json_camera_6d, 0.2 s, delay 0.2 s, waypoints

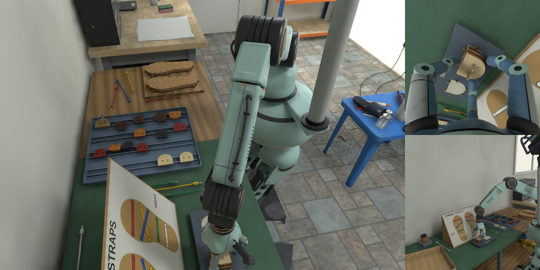R 47 315 740, 2 74 67, -99 13 -12, 60, tips 0 -38 147, 33 19 147, -33 19 147. Base. Camera 797, 0 -73 -69
{"arm": {"position": [0.047, 0.315, 0.740], "rotation": [0.170, 0.659, -0.732, -0.985, 0.125, -0.116], "gripper": 0.060, "thumb": [0.000, -0.038, 0.147], "index": [0.033, 0.019, 0.147], "middle": [-0.033, 0.019, 0.147]}, "base": [0.000, 0.000, 0.000]}

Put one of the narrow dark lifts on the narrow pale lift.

{"arm": {"position": [0.047, 0.315, 0.740], "rotation": [0.170, 0.659, -0.732, -0.985, 0.125, -0.116], "gripper": 0.059, "thumb": [0.000, -0.037, 0.147], "index": [0.033, 0.019, 0.147], "middle": [-0.033, 0.019, 0.147]}, "base": [-0.001, 0.000, 0.000]}
